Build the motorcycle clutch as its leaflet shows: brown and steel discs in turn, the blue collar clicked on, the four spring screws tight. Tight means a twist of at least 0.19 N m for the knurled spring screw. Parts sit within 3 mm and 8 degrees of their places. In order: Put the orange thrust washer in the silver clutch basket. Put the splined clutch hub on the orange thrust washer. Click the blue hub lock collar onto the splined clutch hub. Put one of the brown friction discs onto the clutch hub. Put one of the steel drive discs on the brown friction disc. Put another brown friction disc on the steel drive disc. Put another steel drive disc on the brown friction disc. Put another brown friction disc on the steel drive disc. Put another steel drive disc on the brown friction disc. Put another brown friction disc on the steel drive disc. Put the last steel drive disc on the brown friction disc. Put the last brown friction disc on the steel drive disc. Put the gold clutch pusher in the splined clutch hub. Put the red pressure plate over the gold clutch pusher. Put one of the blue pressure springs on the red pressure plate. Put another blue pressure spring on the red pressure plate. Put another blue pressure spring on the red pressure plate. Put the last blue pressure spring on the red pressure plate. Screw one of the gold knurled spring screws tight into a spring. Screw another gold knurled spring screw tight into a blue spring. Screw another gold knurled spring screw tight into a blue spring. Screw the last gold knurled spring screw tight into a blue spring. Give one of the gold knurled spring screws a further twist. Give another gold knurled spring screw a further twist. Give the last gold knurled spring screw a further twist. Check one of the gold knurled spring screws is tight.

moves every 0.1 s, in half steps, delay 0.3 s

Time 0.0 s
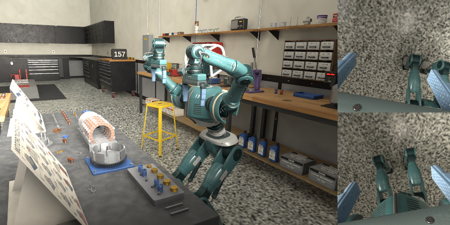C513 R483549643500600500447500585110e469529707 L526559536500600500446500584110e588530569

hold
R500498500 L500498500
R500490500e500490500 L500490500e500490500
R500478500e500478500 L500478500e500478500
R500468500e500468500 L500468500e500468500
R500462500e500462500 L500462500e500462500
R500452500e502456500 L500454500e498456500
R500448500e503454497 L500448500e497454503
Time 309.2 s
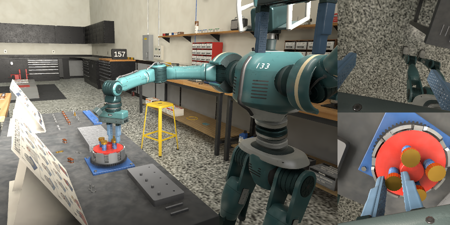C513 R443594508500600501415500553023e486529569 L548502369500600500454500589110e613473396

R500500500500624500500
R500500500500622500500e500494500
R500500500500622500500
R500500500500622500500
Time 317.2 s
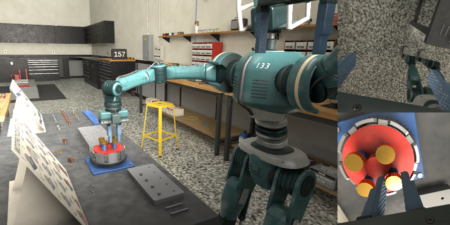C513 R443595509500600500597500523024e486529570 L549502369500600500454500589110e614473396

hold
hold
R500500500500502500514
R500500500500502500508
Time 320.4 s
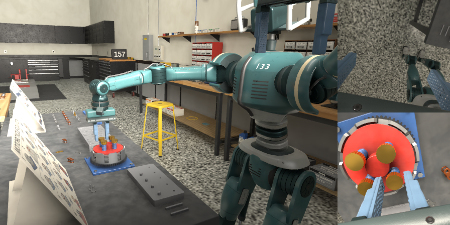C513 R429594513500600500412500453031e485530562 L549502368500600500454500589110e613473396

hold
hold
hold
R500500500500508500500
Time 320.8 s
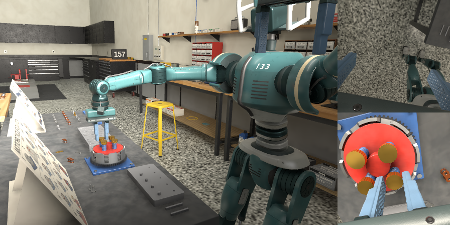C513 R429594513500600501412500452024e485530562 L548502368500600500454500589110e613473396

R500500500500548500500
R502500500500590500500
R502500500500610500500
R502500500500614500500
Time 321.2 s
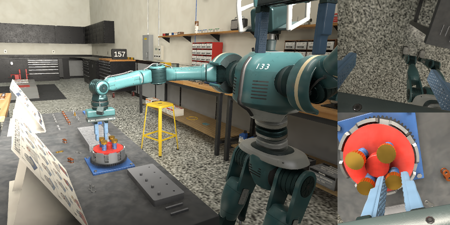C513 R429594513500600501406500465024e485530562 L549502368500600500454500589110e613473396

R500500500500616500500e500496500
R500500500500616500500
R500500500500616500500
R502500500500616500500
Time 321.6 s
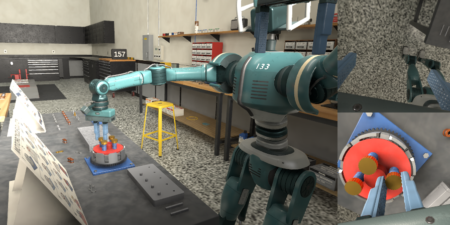C513 R429594513500600500410500544024e485530562 L548502368500600500454500589110e613473396

R502500500500616500500e497496497
R500500500500616500500
R500500500500616498500
R500500500500616498500e500498498
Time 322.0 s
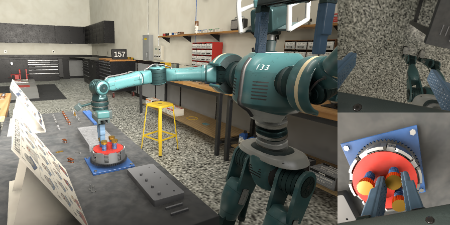C513 R429594513500600500473500596024e485530562 L548502369500600500454500589110e613473396

R500500498500616500500
R500500498500616500500
R500500500500618500500
R500500500500616500500e500494500
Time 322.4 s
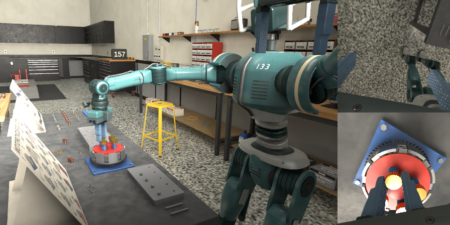C513 R429594513500600501561500579023e485530562 L549502368500600500454500589110e613474396

R500500500500616500500
R498500500500618500500
R500500502500618500500
R500500502500610500500
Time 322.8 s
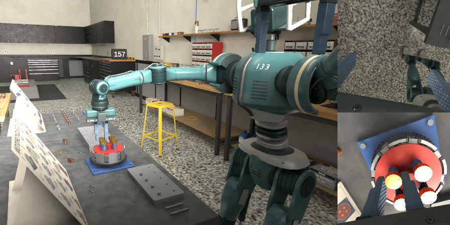C513 R429594513500600500600500507024e485529562 L549502368500600500454500589110e613473396

R500500500500572500500e500496500
R500500500500528500500
hold
hold
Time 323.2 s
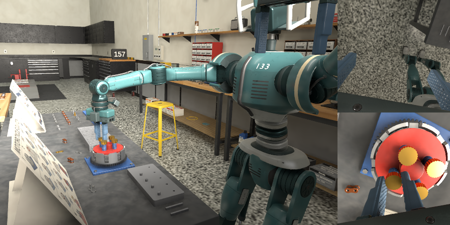C513 R429594513500600500586500450023e485530562 L549502369500600500454500589110e613473396

R500500500500504500514
R500500500500504500508
R500500500500502500500
hold
R500500500500492500500
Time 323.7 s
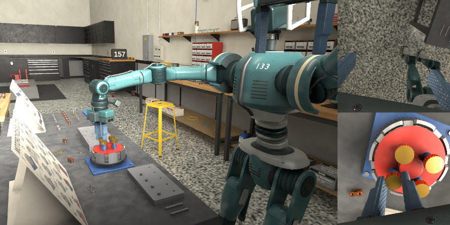C513 R429594513500600500585500447035e485529562 L549502368500600500454500589110e613473396

R500492500500454500500
R500484500500410500500
R500480500500388500500e498488498
R502480498500386500500
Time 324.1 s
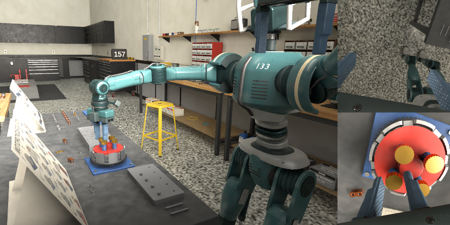C513 R429594513500600500588500452031e485529562 L549502368500600500454500589110e613473396

R504486489500386500500
R510492481500386500500
R516498472500384500500e497494488
R519498465500384500500
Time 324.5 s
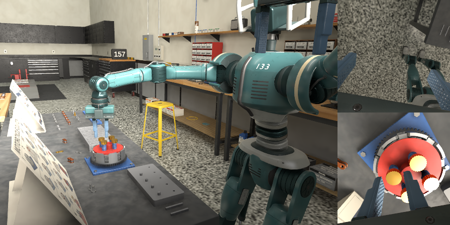C513 R429590512500600500592500539031e485528562 L549502368500600500454500589110e613473396

R516500464500384500500
R514504472500384500500
R509512484500384500500
R503516495500386500500e499504494
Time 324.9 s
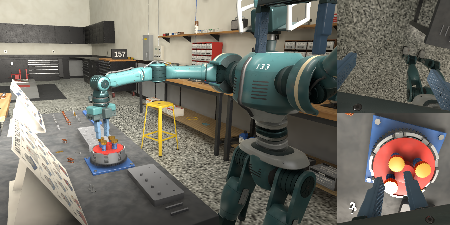C513 R432589507500600500541500591031e484527559 L549502368500600500454500589110e613473396

R500520500500386500500e499504496
R500518500500384500500e502506502
R500514502500384500500e500508500
R500504500500384500500e500502500
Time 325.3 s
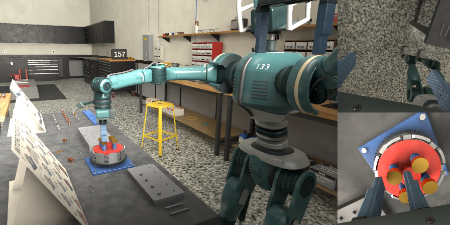C513 R433592504500600500450500586031e484529558 L548502369500600500454500589110e613473396

R500500502500384500500
R500500500500384500500
R498500500500384500500
R500502500500386502500e498496498
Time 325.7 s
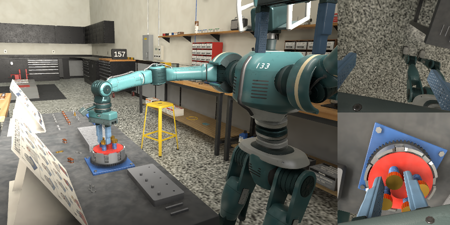C513 R434594504500600501404500529031e484530558 L549502368500600500454500589110e613473396

R500500500500384502500
R500498502500384500500
R500500500500386500500
R498502500500386500500e500498498
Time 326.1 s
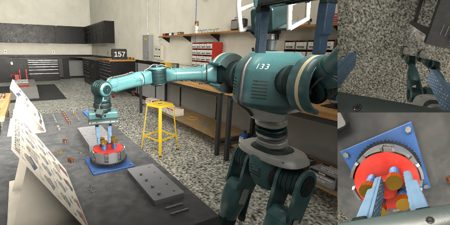C513 R433594504499600501421500439031e484530558 L549502368500600500454500589110e613473396

R500502500500384500500
R500498500500384500500
R500500500500384500500
R500500500500392500500e500498500
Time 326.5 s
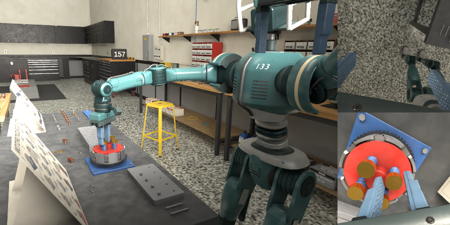C513 R433594504500600500483500401031e484530558 L548502369500600500454500589110e613473396

R500500500500432500500
R500498500500474500500
R500500500
hold
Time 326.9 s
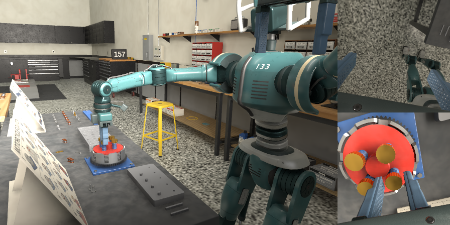C513 R433594504500600500558500418031e484530558 L549502368500600500454500589110e613473396

R500500500500500500469
hold
R500500500
hold
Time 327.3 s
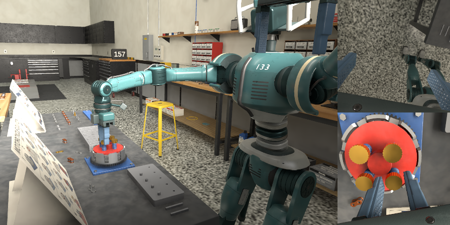C513 R433594504500600500562500421031e484530558 L549502368500600500454500589110e613473396

R500500500500510500500
R500500500500550500500
R500500500500596500500
R500500500500618500500e500498500
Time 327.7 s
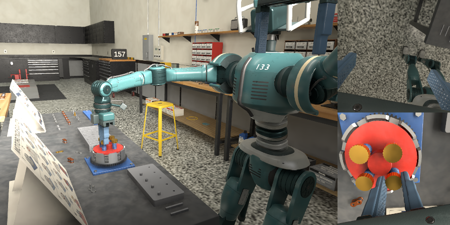C513 R433594504500600500561500421023e484530558 L549502368500600500454500589110e613473396

R500500500500620500500
R500500500500622500500
R500500500500622500500e500496502
R500500500500622500500
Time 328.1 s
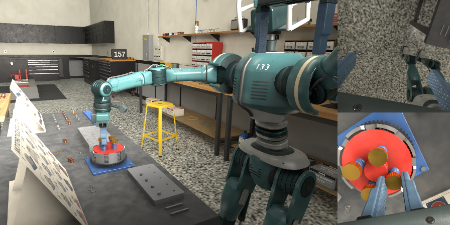C513 R433594504500600500498500400023e485530558 L548502368500600500454500589110e613473396

R500500500500624500500
R500500500500622500500e500500500
R500500500500622500500
R500500500500622500500
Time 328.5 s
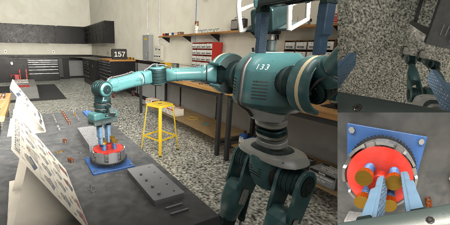C513 R433594504500600500414500449023e484530558 L549502368500600500454500589110e613473396

R500500500500622500500e500494498
R502500500500624500500
R502500500500622500500
R502500500500624500500
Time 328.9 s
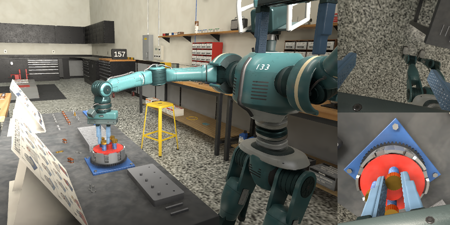C513 R433594504500600500403499524023e484530558 L548502368500600500454500589110e613473396

R500500500500624498500e502496500
R502500500500622498500
R502500500500622500500
R502500500500622500500
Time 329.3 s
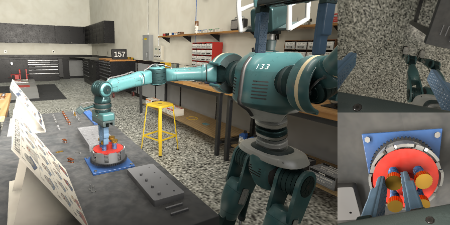C513 R433594504500600501459499591023e484530558 L548502368500600500454500589110e613473396

R502500500500622498500e500496498
R500500498500622500500
R502500498500622500500
R500500498498622500500
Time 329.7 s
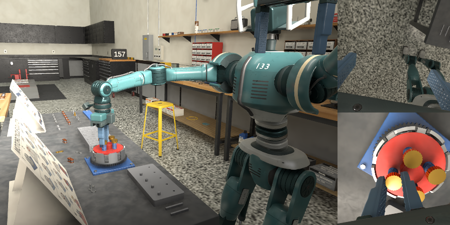C513 R433594504500600501546499589023e484530558 L548502369500600500454500589110e613473396

R500500498498624500500e498496500
R500500498500624500500
R500500500500614500500
R500500502500576500500
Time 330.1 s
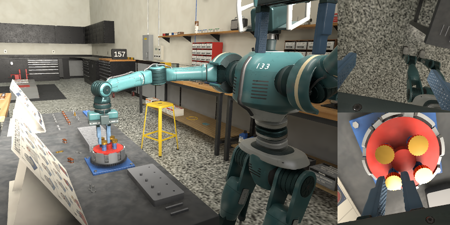C513 R433594504500600501598500520023e484530558 L548502369500600500454500589110e613473396

R500500502500532500500
hold
hold
R500500500500504500514
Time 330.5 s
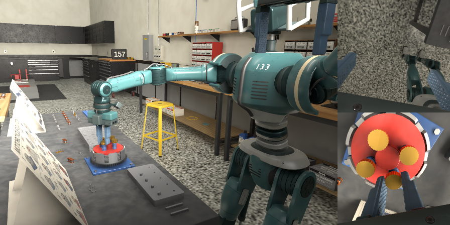C513 R433594504500600500590500457023e484530558 L548502369500600500454500589110e613473396

R500500500500504500508
R500500500500502500500
hold
R500498500500492500500
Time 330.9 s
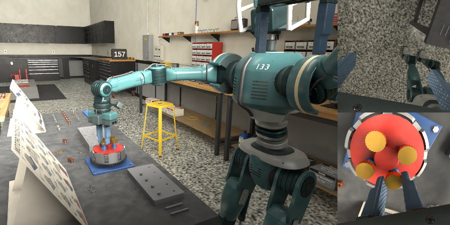C513 R433594504500600500590500456032e484530558 L549502368500600500454500589110e613473396

R500492500500454500500
R500484500500412500500e500488502
R500480500500390500500e500486500
R502480502500386500500e498488502
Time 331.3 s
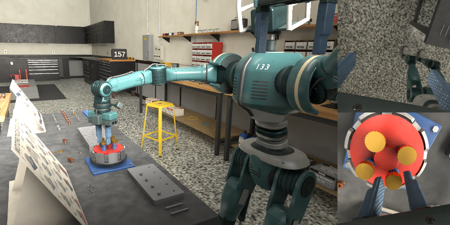C513 R433594504500600500592500461031e484530558 L549502368500600500454500589110e613473396

R510488506500386500500
R519494510500386500500
R528496514500386500500
R535500519500386500500e502494538
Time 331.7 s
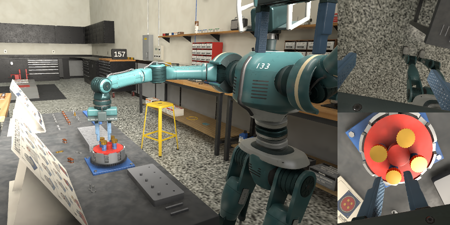C513 R434590504500600500593500538031e484528559 L549502368500600500454500589110e613474396

R535500517500386500500
R530504514500386500500
R518512508502388500500
R505516503502388500500e500504502
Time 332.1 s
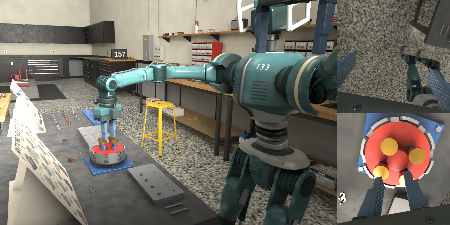C513 R440590507500600500533500594031e485527567 L548502369500600500454500589110e613473396

R500518500500386500500e500506498
R500518500500386500500e500506500
R500514500500386500500e500506498
R500506498500394500500e500504498
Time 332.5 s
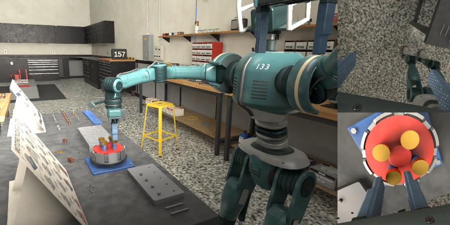C513 R443592509500600501453499588031e486528569 L548502368500600500454500589110e613473396

R500500500500432500500
R500500500500474500500
R500498500
hold
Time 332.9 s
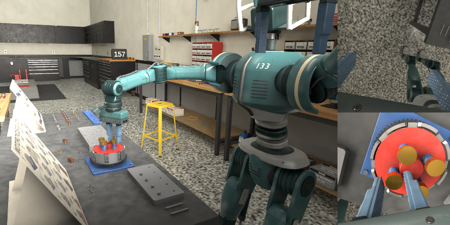C513 R443595508500600500404500527031e486529569 L549502368500600500454500589110e613473396

R500500500500500500469
hold
hold
hold
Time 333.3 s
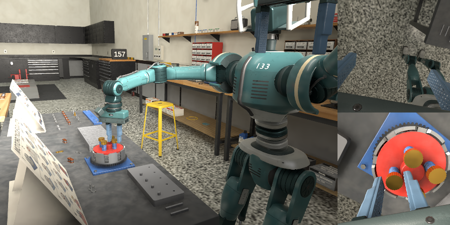C513 R443594508500600500403500525030e486529569 L549502368500600500454500589110e613473396

R502500500500508500500
R502500500500544500500
R502500500500584500500
R500500500500606500500e500494500
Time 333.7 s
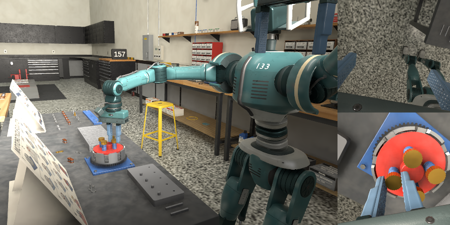C513 R443594509500600500403500525023e486529569 L548502368500600500454500589110e613473396

R500500500500610498500
R500500500500610498500
R502500500500610500500
R502500500500612500500e500496500
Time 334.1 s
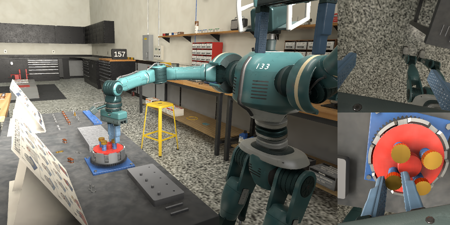C513 R443594509500600500435499576023e486529569 L549502368500600500454500589110e613473396

R500500500500612498500
R500500498500610498500
R500500498500610500500
R500500498500612500500e500496500
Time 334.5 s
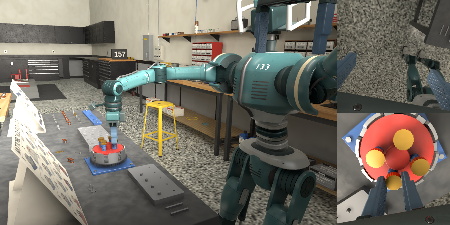C513 R443594509500600501519499598023e486529569 L548502369500600500454500589110e613473396

R500500500500610500500
R500500500500610500500
R500500500500614500500
R498500502500612500500e501494504
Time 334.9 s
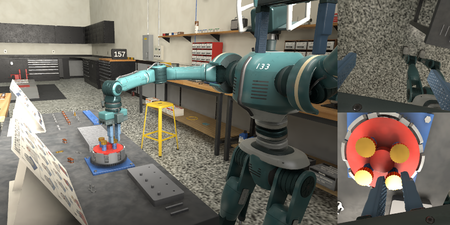C513 R443594508501600500577499563024e486529569 L549502369500600500454500589110e613473396

R498500502500606500500
R500500502500568500500
R500500500500528500500
hold
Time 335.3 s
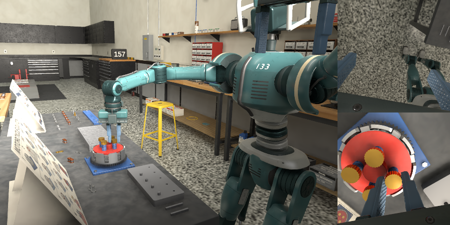C513 R443594509500600500599500489024e486529569 L549502368500600500454500589110e613473396

hold
R500500500500502500514
R500500500500502500508
hold
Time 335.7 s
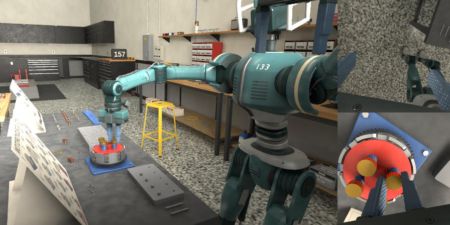C513 R443594509500600500595500470023e486529569 L549502368500600500454500589110e613473396

hold
R500500500500494500500
R500492500500456500500
R500484500500414500500
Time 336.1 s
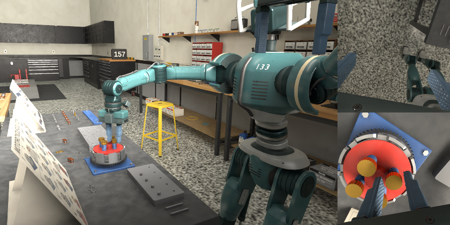C513 R443594509500600500595500469031e486529570 L549502368500600500454500589110e613473396

R500480500500392500500
R500482500500388500500e500488500
R496486509500388500500e501490504
R490492519500390502500e503496512
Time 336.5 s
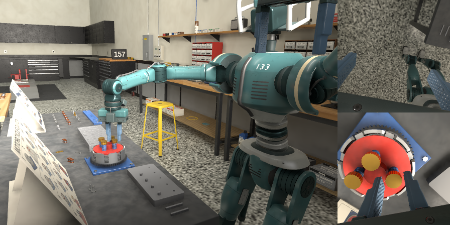C513 R443592509500600500600500510031e486529570 L549502368500600500454500589110e613473396

R484496530500388500500e503498516
R481498535500388500500e504496518
R483500533500388500500
R488504527500388500500
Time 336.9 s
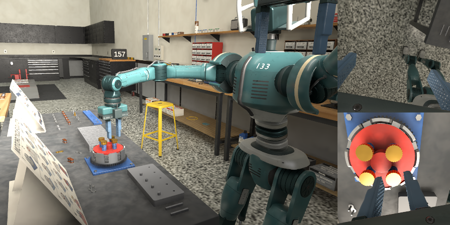C513 R442590511500600500561500579031e486527572 L549502368500600500454500589110e613473396

R493510516500388500500
R497516507500388502500e501506504
R498520500500388502500e500506498
R500520500502390500500e502504500
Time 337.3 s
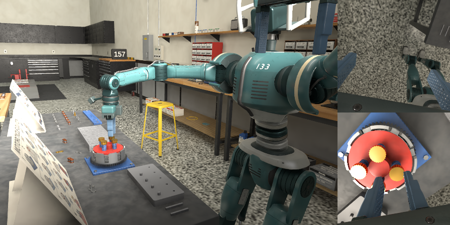C513 R438590518501600500473500596031e487528574 L549502369500600500454500589110e613473396

R500514500500388500500e500500498
R500504500500388500500
R500500500500388500500
R500500500500388500500
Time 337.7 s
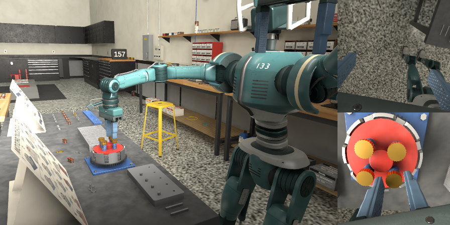C513 R438594518500600501417500555031e487529574 L549502368500600500454500589110e613473396

R500500500500390500500
R500500500500390500500e500494502
R500500500500388500500
R500498500500388502500
